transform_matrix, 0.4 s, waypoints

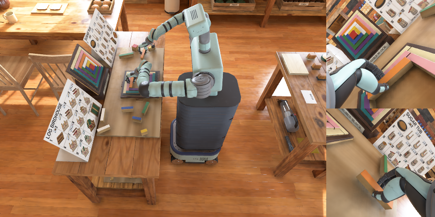R 463 -397 852, 0 0 -100, 100 -10 0, 14, tips 13 27 104, 18 54 105, 3 54 105. L 525 -81 850, 10 -3 -99, -99 0 -10, 14, tips 12 -25 105, 18 -52 106, 3 -53 105. Base. Camera 256 1052 2048, 2 -60 -80, -100 -3 -1
right matrix: 0.100 0.995 -0.002 0.463 0.995 -0.100 0.003 -0.397 0.002 -0.002 -1.000 0.852; gripper: 0.014; thumb: 0.013 0.027 0.104; index: 0.018 0.054 0.105; middle: 0.003 0.054 0.105
left matrix: 0.001 -0.995 0.103 0.525 -1.000 -0.004 -0.031 -0.081 0.031 -0.103 -0.994 0.850; gripper: 0.014; thumb: 0.012 -0.025 0.105; index: 0.018 -0.052 0.106; middle: 0.003 -0.053 0.105
base: 0.000 0.000 0.000

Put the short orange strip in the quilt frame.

right matrix: -0.049 0.999 -0.004 0.461 0.999 0.049 0.003 -0.374 0.003 -0.003 -1.000 0.867; gripper: 0.000; thumb: 0.015 0.045 0.098; index: 0.017 0.044 0.102; middle: 0.004 0.046 0.103
left matrix: 0.000 -0.995 0.100 0.527 -1.000 -0.003 -0.030 -0.082 0.030 -0.100 -0.994 0.849; gripper: 0.001; thumb: 0.012 -0.024 0.105; index: 0.018 -0.051 0.106; middle: 0.003 -0.052 0.105
